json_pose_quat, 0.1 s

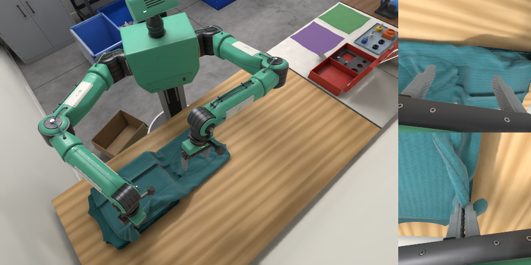R 745 -300 955, 11 -19 -98, 81 59 -3, 3. L 636 -7 1085, 16 -22 -96, 34 -90 26, 90. Base. Camera 1004 -48 1900, -51 9 -86, 29 95 -7
{"right": {"position": [0.745, -0.300, 0.955], "rotation": [0.091, 0.448, 0.887, -0.062], "gripper": 0.003}, "left": {"position": [0.636, -0.007, 1.085], "rotation": [0.125, 0.974, 0.180, 0.057], "gripper": 0.090}, "base": [0.000, 0.000, 0.000]}

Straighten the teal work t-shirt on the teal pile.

{"right": {"position": [0.741, -0.306, 0.957], "rotation": [0.098, 0.480, 0.870, -0.051], "gripper": 0.002}}
